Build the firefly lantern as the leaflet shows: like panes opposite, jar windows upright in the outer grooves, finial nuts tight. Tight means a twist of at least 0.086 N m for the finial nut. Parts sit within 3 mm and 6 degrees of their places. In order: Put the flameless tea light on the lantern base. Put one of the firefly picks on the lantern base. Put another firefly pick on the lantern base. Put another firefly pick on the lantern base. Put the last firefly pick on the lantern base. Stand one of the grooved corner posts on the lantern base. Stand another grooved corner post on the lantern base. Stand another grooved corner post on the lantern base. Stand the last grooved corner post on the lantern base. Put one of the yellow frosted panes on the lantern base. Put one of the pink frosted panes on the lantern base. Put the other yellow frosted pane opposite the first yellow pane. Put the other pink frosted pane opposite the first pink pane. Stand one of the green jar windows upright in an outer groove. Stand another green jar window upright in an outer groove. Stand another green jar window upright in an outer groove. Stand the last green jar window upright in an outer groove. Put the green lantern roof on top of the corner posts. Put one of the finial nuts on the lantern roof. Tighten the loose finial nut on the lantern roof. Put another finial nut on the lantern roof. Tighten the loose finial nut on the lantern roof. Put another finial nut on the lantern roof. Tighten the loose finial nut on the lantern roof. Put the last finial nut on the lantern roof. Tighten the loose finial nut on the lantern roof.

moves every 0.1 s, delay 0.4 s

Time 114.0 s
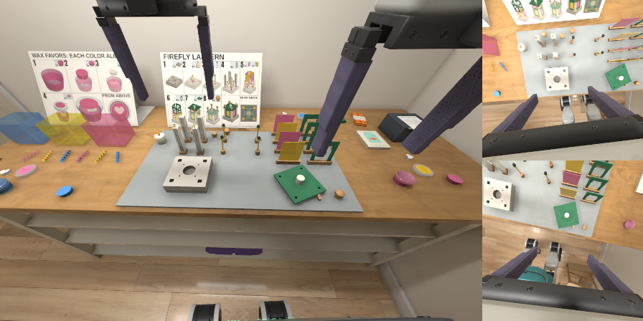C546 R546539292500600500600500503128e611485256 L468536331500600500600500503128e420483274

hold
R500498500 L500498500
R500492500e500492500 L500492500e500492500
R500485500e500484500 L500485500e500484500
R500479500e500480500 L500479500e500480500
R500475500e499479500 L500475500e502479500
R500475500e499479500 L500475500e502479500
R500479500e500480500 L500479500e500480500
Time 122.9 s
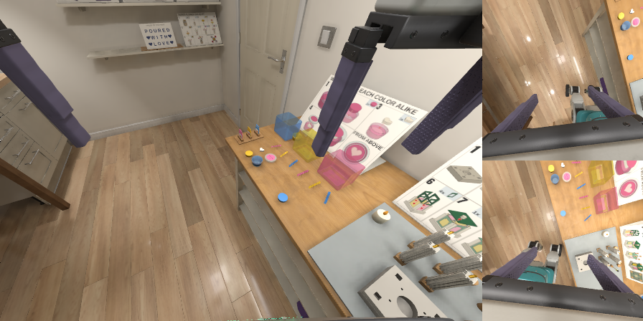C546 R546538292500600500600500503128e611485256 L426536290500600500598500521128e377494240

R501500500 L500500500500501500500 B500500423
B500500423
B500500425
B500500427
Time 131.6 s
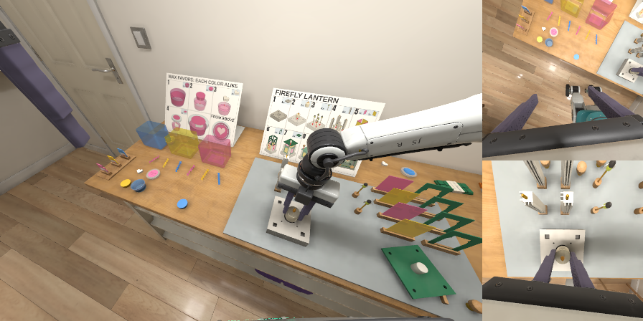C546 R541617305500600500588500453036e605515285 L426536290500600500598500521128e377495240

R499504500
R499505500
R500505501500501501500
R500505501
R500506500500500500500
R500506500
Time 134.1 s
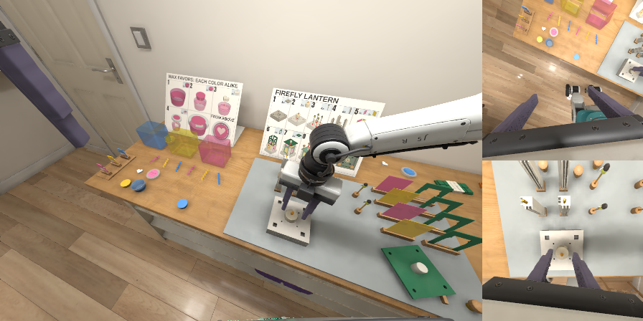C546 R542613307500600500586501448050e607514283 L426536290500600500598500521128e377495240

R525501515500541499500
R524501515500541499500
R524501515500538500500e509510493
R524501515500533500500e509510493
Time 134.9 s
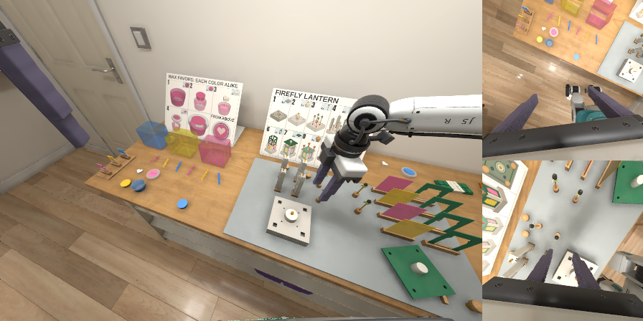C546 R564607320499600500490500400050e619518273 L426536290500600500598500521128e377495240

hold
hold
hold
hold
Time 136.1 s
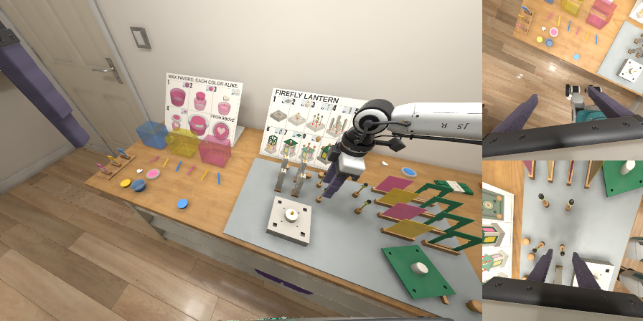C546 R572613324500600499466500406050e620521272 L426536290500600500598500521128e377494240

R500500500500500500460
R500500500500500500460
R500500500500500500460
hold
R500500500500500500466
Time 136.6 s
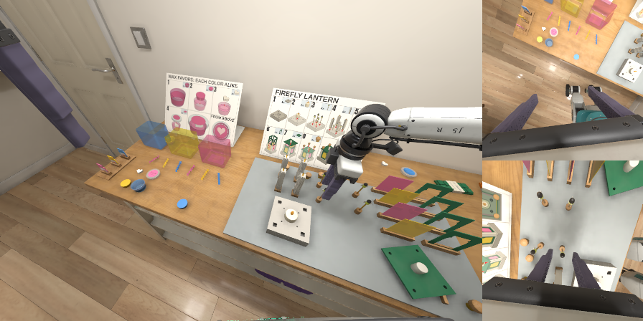C546 R572614325500600500466500406050e620522273 L426536290500600500598500521128e377494240

hold
hold
hold
R500498500500500500496
R500489500
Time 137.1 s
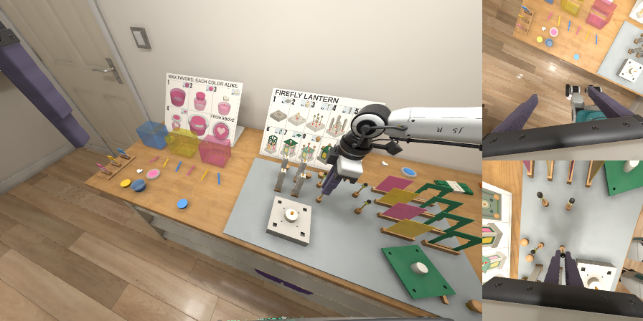C546 R572614325500600500466500406012e620522273 L426536290500600500598500521128e377494240

R498478499500499500500
R489471496500492500500
R478469493499483500500
R472474491499471499500e488485509
R471482490499461499500e486487511
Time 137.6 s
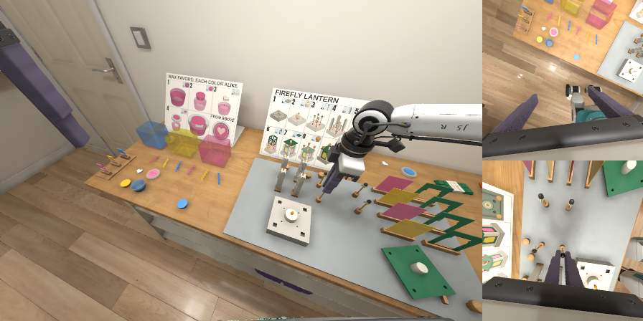C546 R572611324500600500466500406011e620521272 L426536290500600500598500521128e377494240

R472487491499457499500
R474490491500457499500
R474491491500457499500
R473491491500456499500e486494511
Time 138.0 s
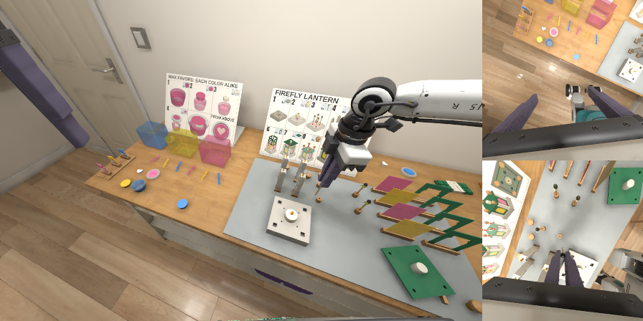C546 R562599321501600500500500400011e618516273 L426536290500600500598500521128e377495240

R471492491500456499500e483493512
R469495491500459499500e482495513
R474511491500472500500e484502513
R481526494500486500500
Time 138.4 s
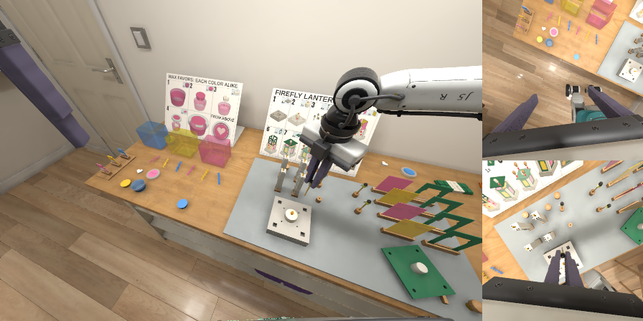C546 R550594317503600501562499422011e612513278 L426536290500600500598500521128e377495240

R491528497500494500500
R497522499
R500513500
hold
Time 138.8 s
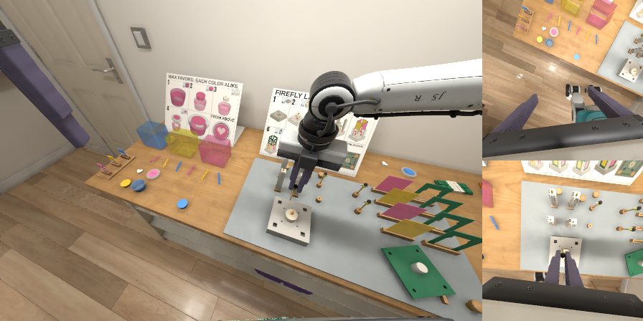C546 R539596313504600503593498462011e605511284 L426536290500600500598500521128e377494240

R500500500
hold
hold
hold
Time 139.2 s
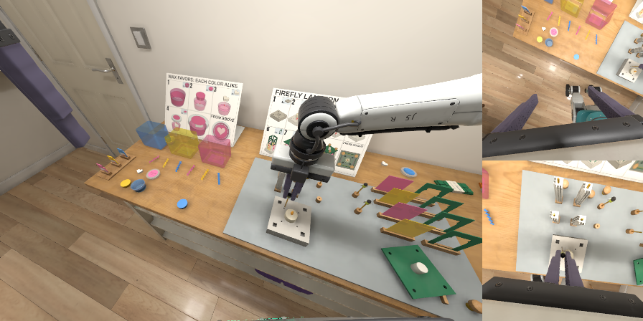C546 R537604313504600503594498466011e602516287 L426536290500600500598500521128e377494240

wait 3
R500501500499500501500
R500503500
R500504500499500501500
R500505500
R500506500
R500506500
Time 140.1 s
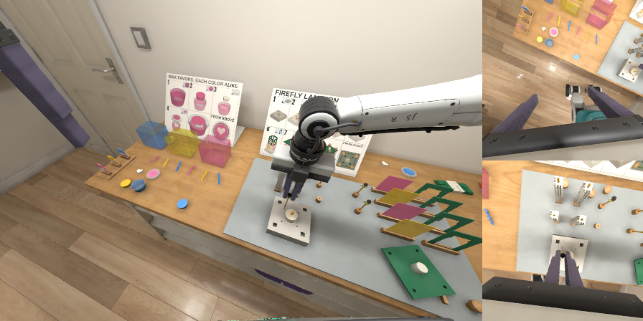C546 R537605313503600502594498466011e603516287 L426536290500600500598500521128e377495240

R500505500
R500505500
R500506501
R500505501
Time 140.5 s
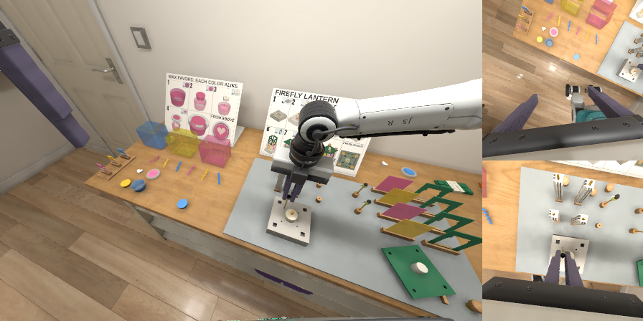C546 R537607313502600502594499466011e603517287 L426536290500600500598500521128e377495240

R500503500
hold
hold
R500501500499500500513
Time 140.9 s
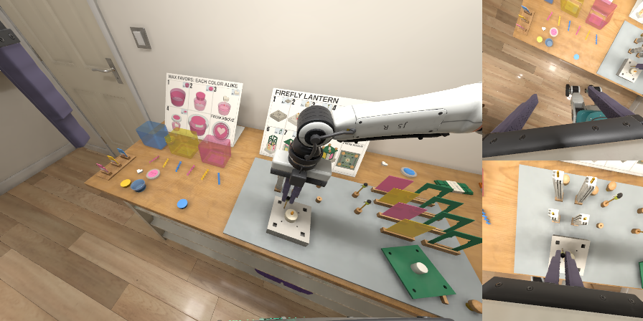C546 R537609313502600502594498466011e603519288 L426536290500600500598500521128e377495240

hold
hold
hold
R500497500
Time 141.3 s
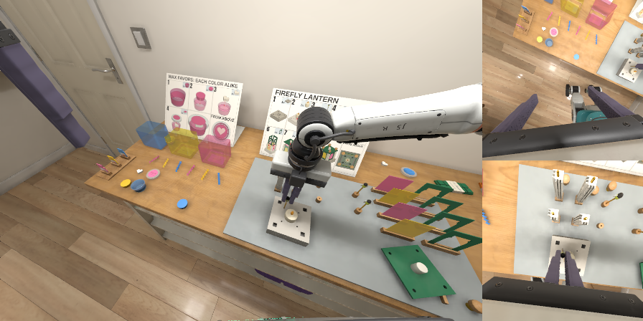C546 R537610313502600502594498466011e603519288 L426536290500600500598500521128e377495240

R500485500
R505475500500502500500
R524477500500510500500e520489482
R542485500500519500500e532495473
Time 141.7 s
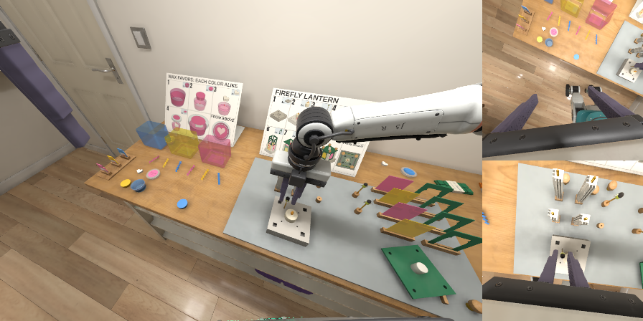C546 R537610313502600501594498465024e602519288 L426536290500600500598500521128e377494240

R550493500500529501500e536502468
R551499501500536501500
R548502501499539500500
R544503501499540500500
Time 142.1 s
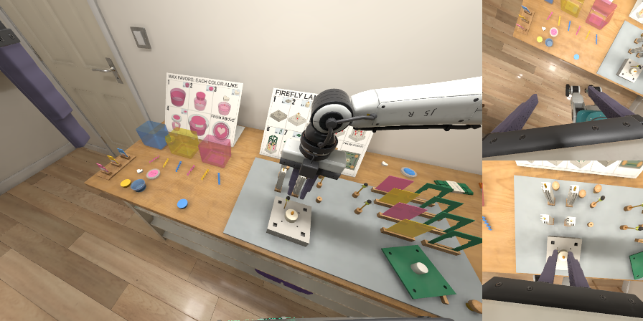C546 R544601313502600501590498455024e607515284 L426536290500600500598500521128e377494240

R543503501500540500500
R544503500500540500500e518508472
R547503500500540500500
R548504501500538500500
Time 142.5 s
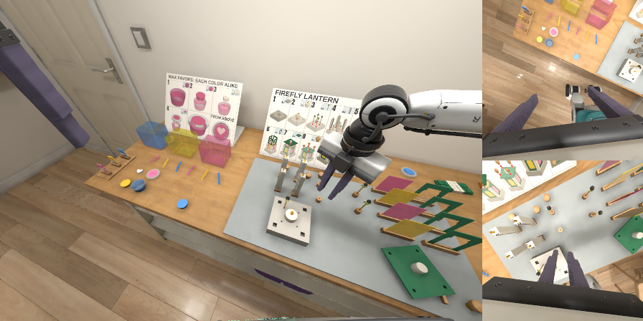C546 R566601313501600500553499415024e622518269 L426536290500600500598500521128e377495240

R545507501500531499500
R539510501500522499500
R528512501500512499500
R517512501
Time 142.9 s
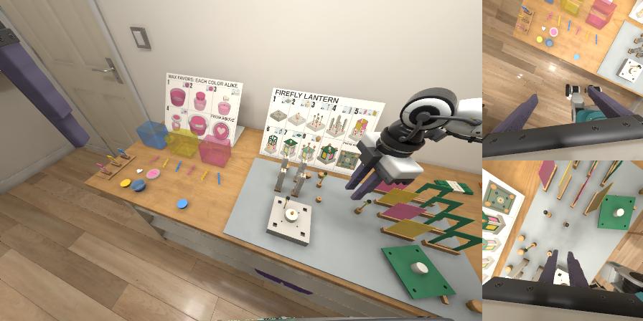C546 R586602313499600500493499400024e631523256 L426536290500600500598500521128e377495240

R507507500
R502502500
hold
hold
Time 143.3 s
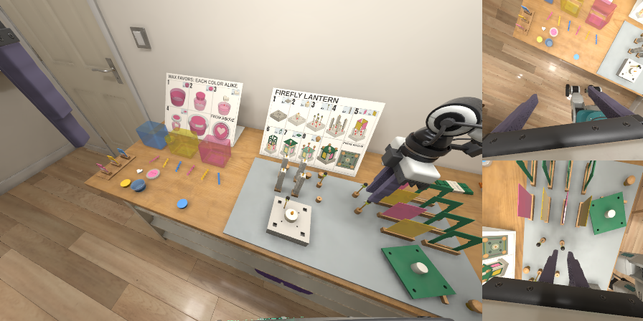C546 R601606314500600499465499406024e634528248 L426536290500600500598500521128e377495240

hold
R499508499
R500515498501500500500
R501516498
R500512499
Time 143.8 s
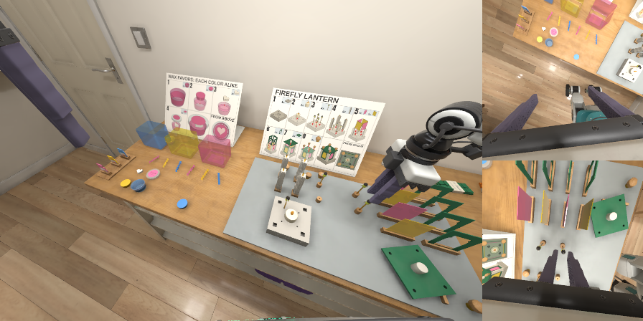C546 R602608314500600500465500406024e635529247 L426536290500600500598500521128e377494240

R500507500
hold
R500500500
hold
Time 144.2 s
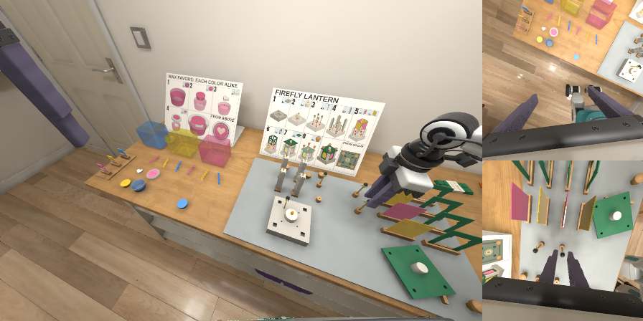C546 R602613313500600500465500406024e635530247 L426536290500600500598500521128e377494240

R500500500500500500484
hold
hold
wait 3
R500498500500500500496
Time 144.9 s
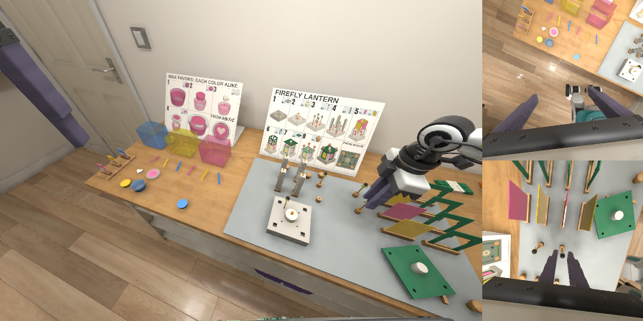C546 R602614313500600500465500406014e635530247 L426536290500600500598500521128e377494240

R500488500
R497477500500499500500
R484471499500493500500
R469471497499485500500
R458476497499472500500
R453482497499460501500e489483523
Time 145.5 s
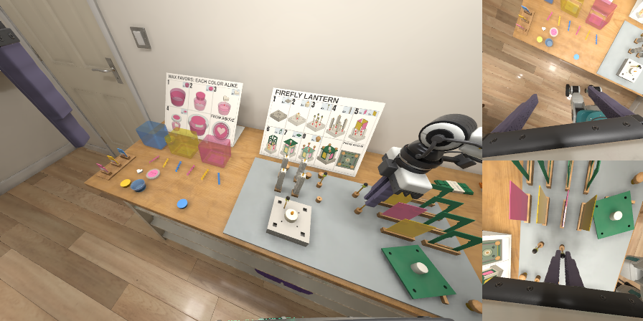C546 R602612313500600500465501406011e635530247 L426536290500600500598500521128e377494240

R455487496498456501500e487483525
R459489496498456501500e486487525
R460490496499455501500e484486524
R458491496499455500500e480485527
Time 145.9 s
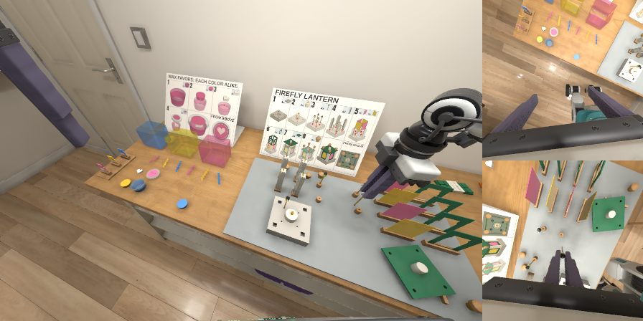C546 R590600312500600500490500401011e633526251 L426536290500600500598500521128e377494240

R454491496499456500500
R452495497499459500500
R461510497499472500500
R473525498500486501500
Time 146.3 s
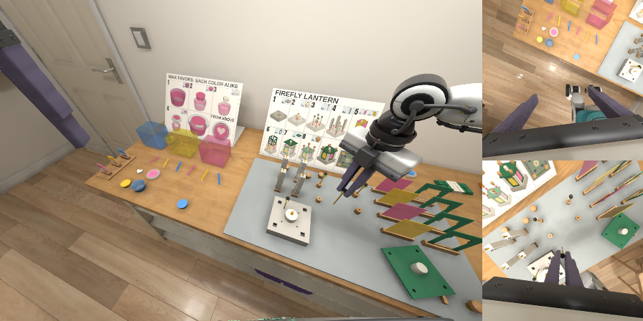C546 R571595311500600498556498417011e627519262 L426536290500600500598500521128e377495240

R487529499500495501500
R497524500
R500513501
hold
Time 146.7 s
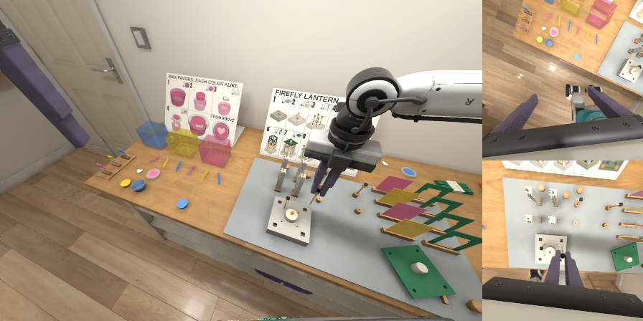C546 R552594309503600497592496461011e615515276 L426536290500600500598500521128e377494240

hold
hold
hold
hold
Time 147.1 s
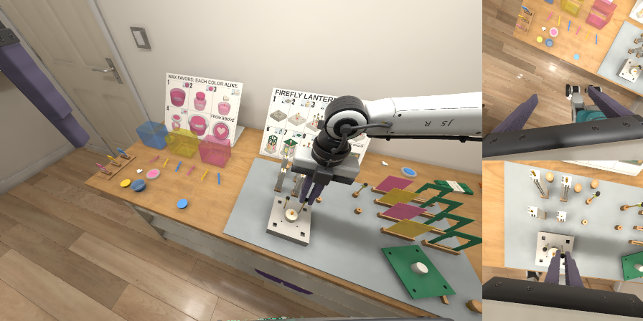C546 R548604309502600497594497466011e613519280 L426536290500600500598500521128e377494240

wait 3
R500501500
R500503500
R500505500
R500505500
R500505500e501500500
R500506500e499499501
